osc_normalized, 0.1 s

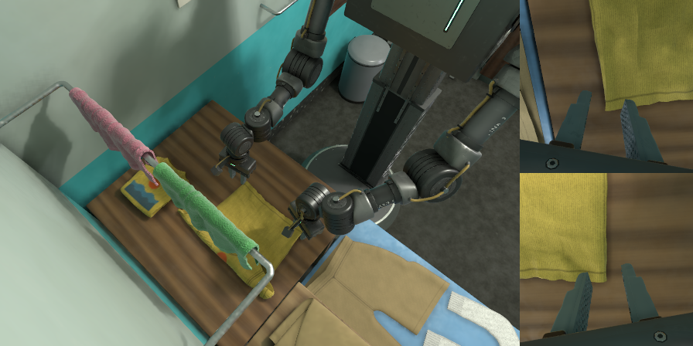R 534 -210 835, 10 2 -100, 18 -98 0, 32. L 535 60 836, 11 -3 -99, -27 -96 0, 32. Base. Camera 854 218 1882, -32 -33 -89, -68 73 -2

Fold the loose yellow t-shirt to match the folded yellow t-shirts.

[-0.024, 0.014, -0.034, 0.011, 0.028, -0.038, 0.42, -0.021, -0.009, -0.036, 0.001, 0.029, 0.076, 0.41, 0.000, 0.000, 0.000]
